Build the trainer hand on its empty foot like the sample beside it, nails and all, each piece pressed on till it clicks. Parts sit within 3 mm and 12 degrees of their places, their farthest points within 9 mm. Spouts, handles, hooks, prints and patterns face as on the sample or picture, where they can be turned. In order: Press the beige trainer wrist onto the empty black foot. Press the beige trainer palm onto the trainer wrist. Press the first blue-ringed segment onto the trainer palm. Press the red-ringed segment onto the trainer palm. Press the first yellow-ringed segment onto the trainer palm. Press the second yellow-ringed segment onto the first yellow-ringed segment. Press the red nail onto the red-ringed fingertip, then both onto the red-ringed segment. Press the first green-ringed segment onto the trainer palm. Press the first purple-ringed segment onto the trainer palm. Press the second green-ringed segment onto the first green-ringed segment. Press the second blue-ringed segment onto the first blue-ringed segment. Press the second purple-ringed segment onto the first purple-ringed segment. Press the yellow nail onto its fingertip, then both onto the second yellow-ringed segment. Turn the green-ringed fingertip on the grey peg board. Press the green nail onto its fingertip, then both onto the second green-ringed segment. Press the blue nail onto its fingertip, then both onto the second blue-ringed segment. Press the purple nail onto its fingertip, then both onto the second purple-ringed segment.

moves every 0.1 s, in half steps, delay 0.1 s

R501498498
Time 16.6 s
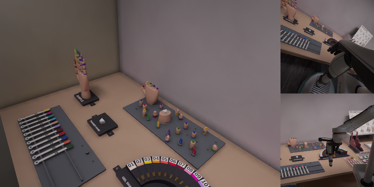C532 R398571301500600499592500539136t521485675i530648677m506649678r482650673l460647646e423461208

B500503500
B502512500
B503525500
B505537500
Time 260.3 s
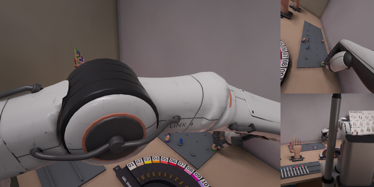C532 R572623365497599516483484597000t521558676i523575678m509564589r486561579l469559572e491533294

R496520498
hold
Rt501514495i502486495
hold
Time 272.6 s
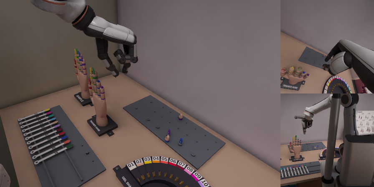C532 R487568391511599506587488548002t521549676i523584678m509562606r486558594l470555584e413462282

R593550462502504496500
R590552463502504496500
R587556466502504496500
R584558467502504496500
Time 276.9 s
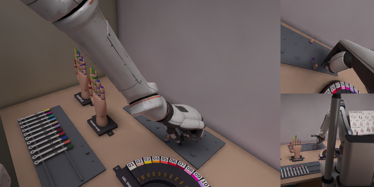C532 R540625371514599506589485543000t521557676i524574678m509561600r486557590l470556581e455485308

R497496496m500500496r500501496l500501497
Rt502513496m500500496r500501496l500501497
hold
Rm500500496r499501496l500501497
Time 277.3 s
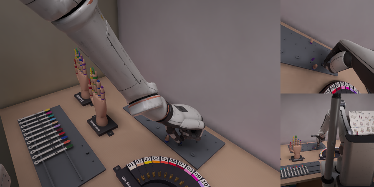C532 R540625371514599506589485543000t521557676i524574678m509562595r486558585l470558577e454485308

hold
R500496500m500501497r499501497l500501497
R502494501
R503490499m500502498r500502498
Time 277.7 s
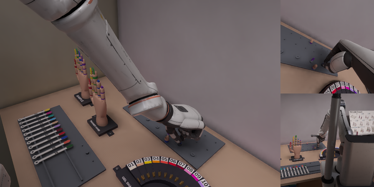C532 R540625371514599506589485543000t521557676i524574678m509562591r486559581l469559573e454485308

R501486498
R499480497
R495474496500502500500
R495468497502506501500
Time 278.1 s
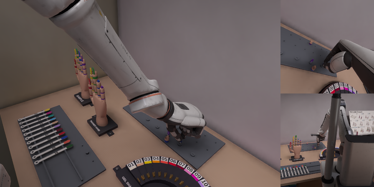C532 R540622371514599506589485543000t521557676i524574678m509564589r486560579l469559572e453484307

R494466499502510501500
R492464503500516500500
R488466503498524499500
R481468507498532499500
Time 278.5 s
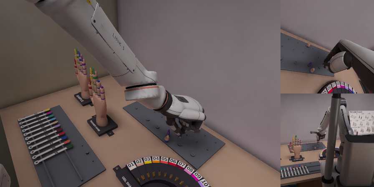C532 R539615372514599506592484535000t521557676i524574678m509564589r486560579l469559572e449480305

R474472508500544500500
R466476511499550502500
R462486511497550501500
R464500512497546501500
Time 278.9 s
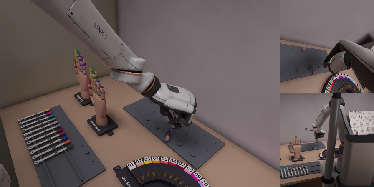C532 R534609374516599502599484505000t521557676i524574678m509564589r486561579l469559572e443479309

R468516512497536501500
R476528509497526501500
R488532503500516500500
R495528497500508500500
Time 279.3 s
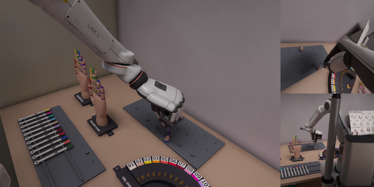C532 R528612376515599496596485478000t521557676i524574678m509564589r486561579l469559572e441483318

R499512497
R498502499
R498498499500500500500
R499498497
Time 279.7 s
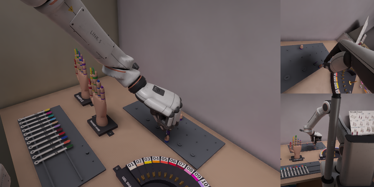C532 R527616376515599496595484474000t521557676i524574678m509564589r486561579l469559572e442486320

Rt503514495i502487495
hold
hold
R499504497500498500500
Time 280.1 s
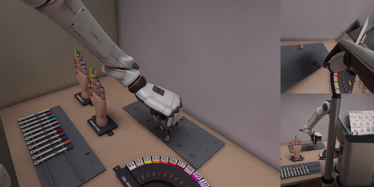C532 R527616376515599495595484474000t522557676i524574678m509564589r486561579l469559572e442486320

R500510496500496500500
R498516495500494500500
R498516495498494499500
R499514497
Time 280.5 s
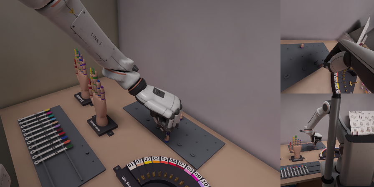C532 R527618376515599496596485477000t522557676i524574678m509564589r486561579l469559572e443486321

R500512500
R499508497
R499502497
R499500497
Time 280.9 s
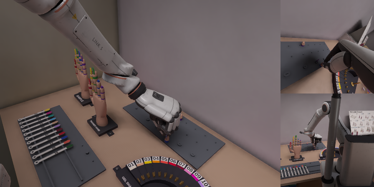C532 R527621375515599495596484478000t522557676i524574678m509564589r486561579l469559572e444488322

hold
R499500497
hold
hold
hold
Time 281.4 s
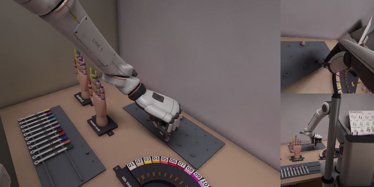C532 R527622375515599495596484478000t522557676i524574678m509564589r486561579l469559572e444488322

R498502499
R498508499
R499512497
R499514497
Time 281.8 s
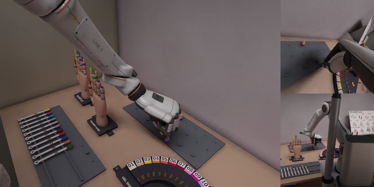C532 R527622376515599495596484478000t522557676i524574678m509564589r486561579l469559572e444489322

R499516497
R498518495
R498518495
Rt501511497i502485495
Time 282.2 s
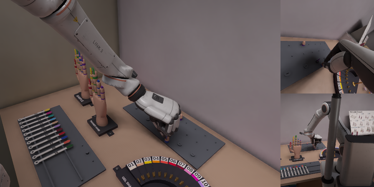C532 R527623376516599495596484478000t521558675i523575678m509564589r486561579l469559572e444489323

R500518496499500502500
hold
R498516495
hold
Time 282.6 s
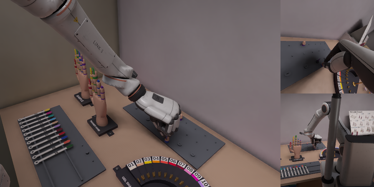C532 R527623376516599496596484478000t520558675i523575678m509564589r486561579l469559572e444489323

hold
R498512495
R498506495
R498502495
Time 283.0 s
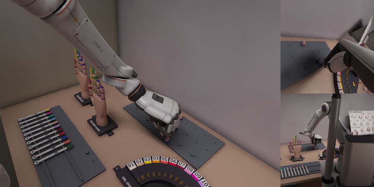C532 R527623376516599495596484478000t520558675i523575678m509564589r486561579l469559572e444489323

R498496495
R500482496
R499464497t502510496i502488495
R491440500500498500500t501506498i501493497r500501499
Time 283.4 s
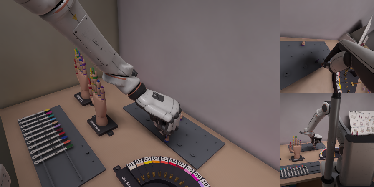C532 R527620376515599495596484478000t520557676i523575678m509564589r486561579l469559572e444488322

R479424503500494500500t501504499i501494498r500501500
R461414508500490500500l500500501
R447410515500486500500t501506498i501492497
R436412519499480502500t502508498i502490497
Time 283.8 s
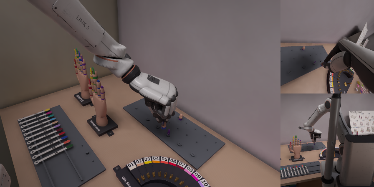C532 R521604377516599496597484484000t520557676i523575678m509564589r486561580l469559572e437479315

R429416520499474502500t502510497i502489496l501500500
R424420520499468502500t502511496i502488495
R421422523499464502500t502512496i502486495
R418428524499462502500t501513496i502486495
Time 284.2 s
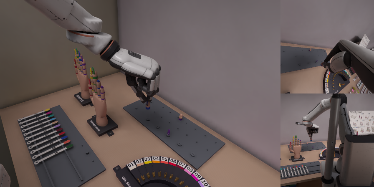C532 R505585383517599499599484505000t521557676i523575678m509564589r486561580l469559572e425469302

R416430525499460502500t502513496
R414434524501464503500
R413434525501468503500
R412440527499476502500
